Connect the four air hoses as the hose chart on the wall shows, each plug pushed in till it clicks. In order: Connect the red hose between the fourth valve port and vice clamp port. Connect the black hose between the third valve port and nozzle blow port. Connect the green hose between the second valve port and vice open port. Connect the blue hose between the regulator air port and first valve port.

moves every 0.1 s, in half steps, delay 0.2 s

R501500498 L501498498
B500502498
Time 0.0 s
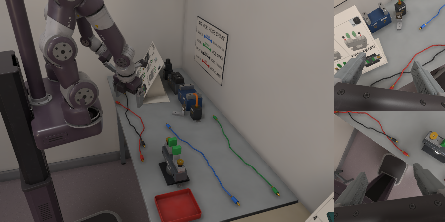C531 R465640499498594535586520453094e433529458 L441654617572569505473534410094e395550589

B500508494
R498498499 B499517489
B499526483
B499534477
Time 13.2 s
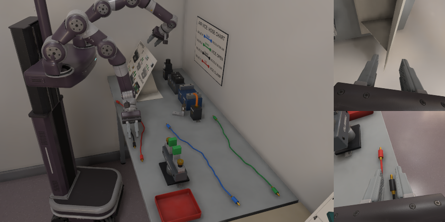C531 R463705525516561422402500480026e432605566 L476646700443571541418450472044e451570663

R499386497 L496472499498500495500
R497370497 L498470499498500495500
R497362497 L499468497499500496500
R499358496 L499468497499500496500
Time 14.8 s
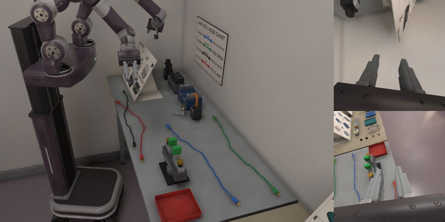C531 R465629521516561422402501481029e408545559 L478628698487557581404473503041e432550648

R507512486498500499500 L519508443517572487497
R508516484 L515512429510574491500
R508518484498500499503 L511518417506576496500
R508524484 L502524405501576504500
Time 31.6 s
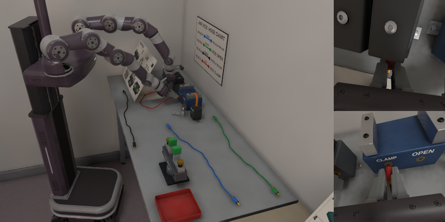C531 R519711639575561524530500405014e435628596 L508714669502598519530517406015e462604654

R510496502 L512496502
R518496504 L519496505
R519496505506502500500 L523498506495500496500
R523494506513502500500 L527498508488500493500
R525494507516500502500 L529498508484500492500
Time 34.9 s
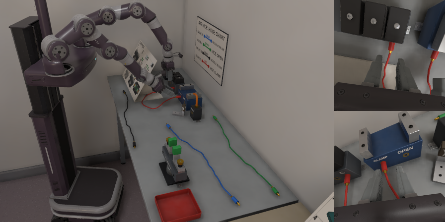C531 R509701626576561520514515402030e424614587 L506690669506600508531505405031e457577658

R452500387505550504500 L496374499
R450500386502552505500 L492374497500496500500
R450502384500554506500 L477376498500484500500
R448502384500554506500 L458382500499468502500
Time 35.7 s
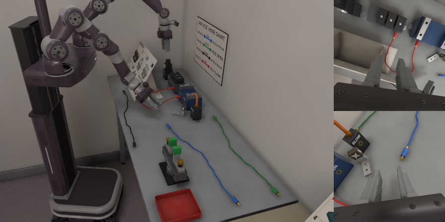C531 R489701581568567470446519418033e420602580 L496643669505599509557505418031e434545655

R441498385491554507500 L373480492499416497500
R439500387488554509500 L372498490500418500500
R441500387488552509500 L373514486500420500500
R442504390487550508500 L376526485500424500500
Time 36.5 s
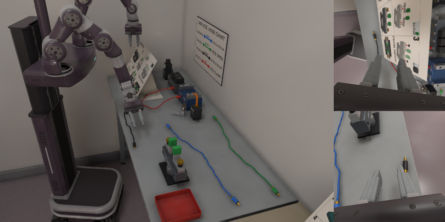C531 R466703537524564427404503471033e428603571 L447643665498599510599500516034e407530652

R489510483 L458610493502476501500
L482616498500488500500
L492620497
L494620498
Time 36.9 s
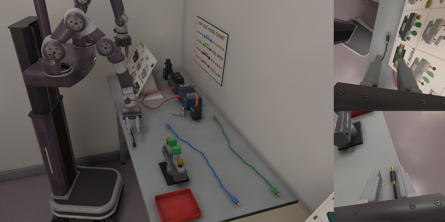C531 R462706531515562423402500481033e430606570 L434664663495599510592500540034e421542655

L496620499
L498616499
L500602500
L502582501
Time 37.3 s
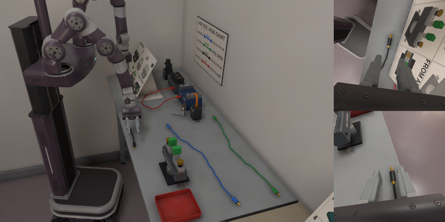C531 R462706531515562423402500481033e430606570 L433690663495599509591501541034e426567656

L502560501
L502540501
L502518501
hold
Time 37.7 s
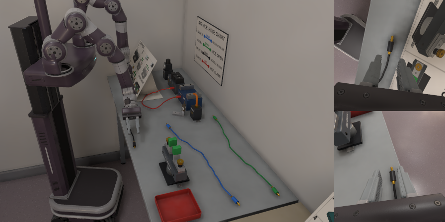C531 R462706531515562423402500481033e430606570 L433706663495599509591501541034e426581656

hold
hold
hold
hold
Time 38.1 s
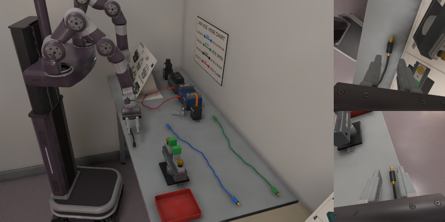C531 R462706531515562423402500481033e430606570 L434708663496599509591500541034e426582656

L497500501
L499500502
hold
hold
hold
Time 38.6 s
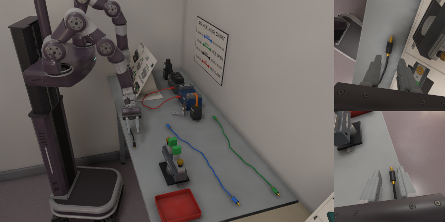C531 R462706531515562423402500481033e430606570 L434708664496599509591500541034e426582656

R499512496 L495512502
R500526489498502499500 L491528507501500498500
R498540487 L490542511
R500546487 L490548511
R500542489 L493544508
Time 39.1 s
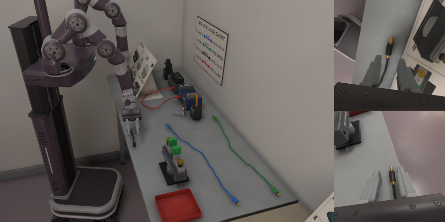C531 R463711530514561422402500482033e431611569 L433713665496599509591500541034e425587657

R499532491 L495534507
R498520495 L497518503
R499512497 L496508501
R498504499
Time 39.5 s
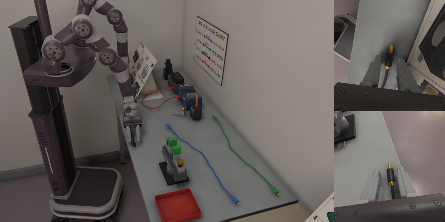C531 R463718528514561422402500482033e432618568 L432721666495599509591500541034e427594659

L498500499
hold
hold
R498498499500500500467 L498498499503500499467
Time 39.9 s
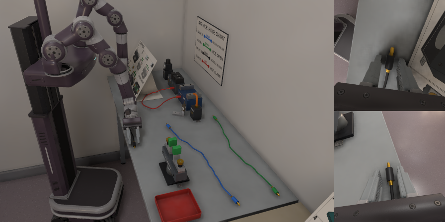C531 R463719528514561422402500482033e432619568 L432722666496599509591500541034e427595659

hold
L498498499500500500500
hold
R498496499 L498496499
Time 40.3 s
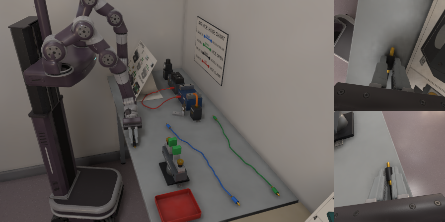C531 R463719528514561422402500482014e432619568 L432722667496599510591499541015e427595659

R497484501 L497484497
R497470501 L498470495
R497454503 L499454496
R497444503 L499446496
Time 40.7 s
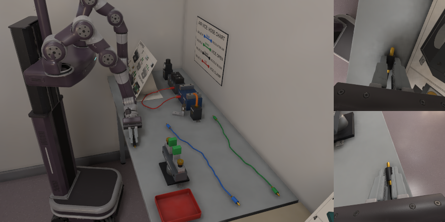C531 R463717528514561422402500482014e431616568 L432720666496599510591499541015e427592658

R497448503 L498450495
R497460501 L498460495
R500478500 L499478497e511478500
R500492500 L499492497e512492502
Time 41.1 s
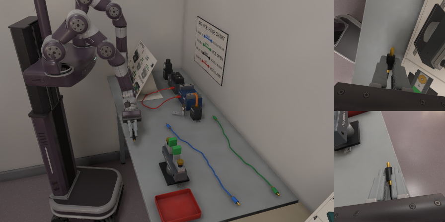C531 R462706529515562423402500482014e430606568 L432709665496599510591499541015e427582658

R498498499 Le506500502
hold
hold
hold
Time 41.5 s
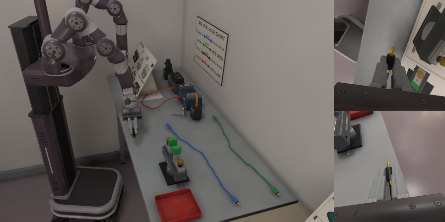C531 R463705529514561422402500482013e430606569 L432708665496599510591500541015e428581658

hold
hold
hold
hold
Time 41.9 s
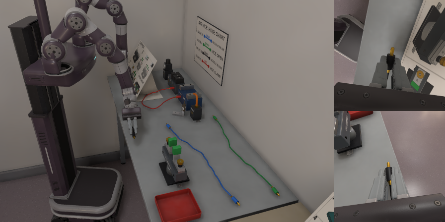C531 R462705529514561422402500482013e430606569 L432708665496599510591500541015e428581658

hold
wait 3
R501478503506496502500 L501476492503508497500
R505454504511494506500 L502452482506516494500
R507428505517492506500 L505426470511526493500
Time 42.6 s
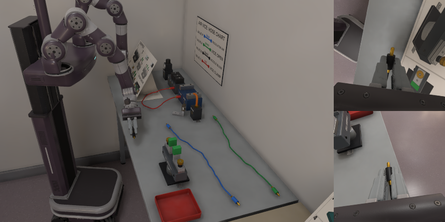C531 R463704530515562423402500481014e430604568 L432706665497599511592499539015e427580657

R509414505521490507500 L509410458512532491500
R516406504523488506500 L517404447512538490500
R523408502526486505500 L525408437512542490500
R533420497525486503500 L537418426513544492500
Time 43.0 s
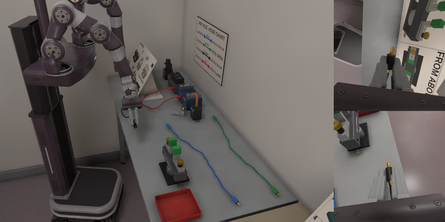C531 R465688531518574435404499473013e425583564 L434689657507598519598489518015e419564646

R541430493523486502500 L547428417512544491500
R546440491523484500500 L553438411509542493500
R548446492523482500500 L560444411509536493500
R554450498522478499500 L569448421509526493500
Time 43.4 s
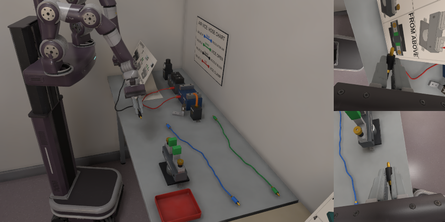C531 R473673530524584451407504463013e421567557 L444674641520595523597483486015e417551633

R563454508518474496500 L581454434507514492500
R572462524517468493500 L597462461506498494500
R580472537516464491500 L607470487506486496500
R582480549514462490500 L612478508505480498500
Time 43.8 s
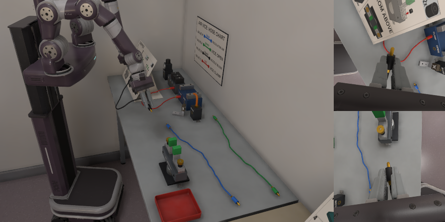C531 R488663532535589471418514445013e423559552 L463664627527592528595480476015e423546625

R580484556511460487500 L614484520505478498500
R574490567510458484500 L610490531504474499500
R568496578509456482500 L604496542504472501500
R559506589507452479500 L595508555504470501500
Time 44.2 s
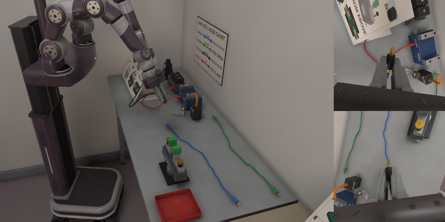C531 R504661542546588487435524428014e431558552 L484661630522592534597480489015e435551626

R551518601508450477500 L586520569501470503500
R540536608506448477500e522558521 L571536579499470504500
R530550606505450474500 L557550584496470505500
R522570591504454472500 L531568584496470505500
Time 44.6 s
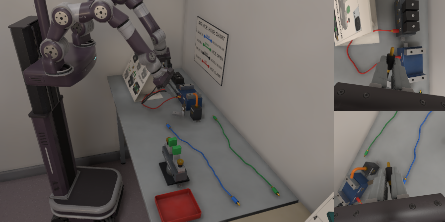C531 R516665561559580510467535412014e436566555 L502665643511592538598484510015e448563632

R515586576504458472500 L509578580494472504500
R506600560503462474500 L491590573492476505500
R503604552503466475500 L482594568490478505500
R505608546502470477500 L478598562490478505500
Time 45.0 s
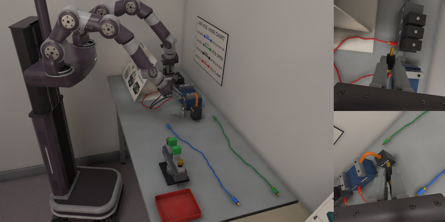C531 R521682577568567530502539408014e441587558 L506681659499594534595490530015e457579642

R508606543500474481500 L478600556490480503500
R509592533500480487500 L483592541493486502500
R510576525500486494500 L488578528496492501500
R507554515 L491558514496494501500
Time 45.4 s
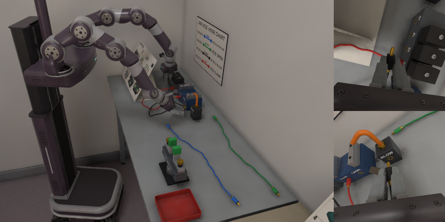C531 R524703586569558543524537410014e445612558 L503701670491596527590496543015e461594652

R504538508500498500500 L493540508
R501518504 L495518502
hold
R496500501 L496498499
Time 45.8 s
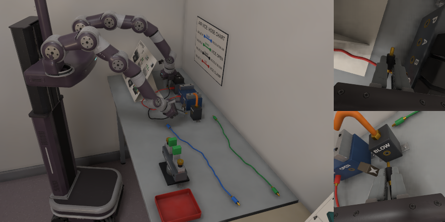C531 R527711588568558545528537411014e446622559 L502711673490596525589497546015e462603654

hold
hold
hold
hold
hold
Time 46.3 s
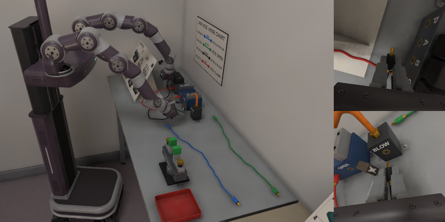C531 R526712588568558545527537411013e446623559 L502711673490596525589497546015e462603654

R496496501
hold
L498498499
R498498499
hold
R498498499
hold
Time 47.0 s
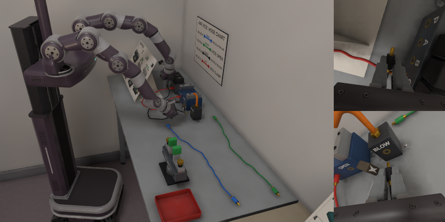C531 R526712589568558545527537411013e446622559 L502711673490596525589497546015e462603654

hold
L497496501499518502500
L499494504495538507500
L498494506494556511500
L500492506491570512500
L497492508493580512500
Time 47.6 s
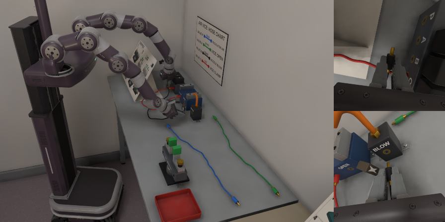C531 R526712589568558545527537411013e446622559 L502711673492596525596501529015e462602655

L499490508493586512500
L497492509493588514500
L497492509495588513500
L495494509495588513500
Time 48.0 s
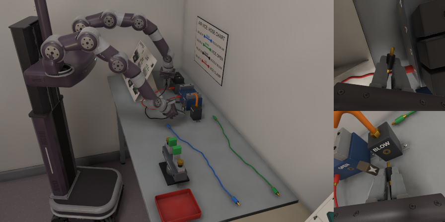C531 R526712589568558545527537411013e446622559 L502709675497597523592511463015e461598657

L495496507498586512500
L495504507498576510500
L494514504499564508500
L495522502500546506500
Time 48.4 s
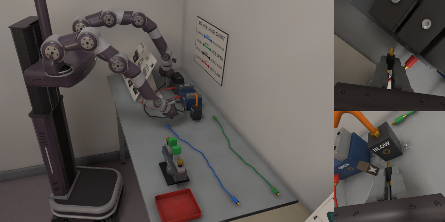C531 R526712589568558545527537411014e446622559 L502709677502598521554516417015e460596659

L497522503499532504500
L497512501500516500500
L496504499500506500500
hold
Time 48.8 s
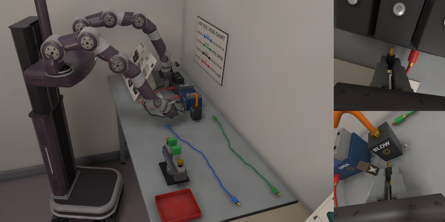C531 R526712589568558545527537411014e446622559 L501714678504598519531517407015e461599660

hold
L498496499
hold
hold
L498496499
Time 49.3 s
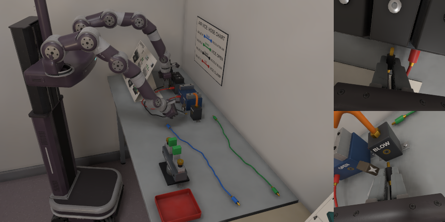C531 R526712589568558545527537411014e446622559 L501714678504598519530517406015e461599660

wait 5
R510496502500498500500 L500496500
R523496506499498502500 L503496503500502500500
R527496508 L503498503
R521496506 L502498501
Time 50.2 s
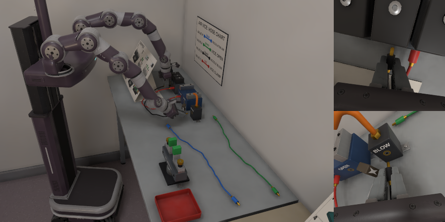C531 R530711590567558546528537411014e447623559 L502713678504598519530517406015e461599660

R513496505 L502498501
R508498503 L504496501
R508496503 L506498502
R508496503 L508498501
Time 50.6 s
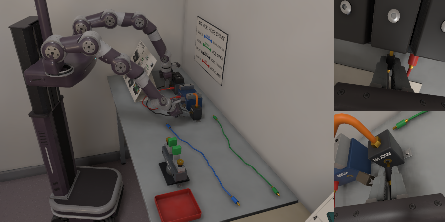C531 R533711591567559545528537411013e448625560 L503713679504598519530517406015e461600661

R508498503 L510498502
R508496503 L510496502
hold
hold
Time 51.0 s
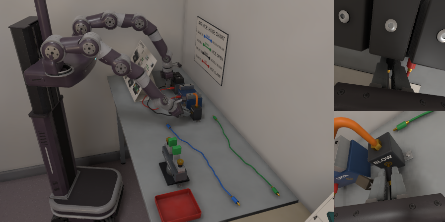C531 R534711591567559546528537411013e449626560 L504714679503598519529517406015e461602661

hold
R506496502 L506496502
L508496503
R512496502 L511496504
R518496504 L519496507503500497500
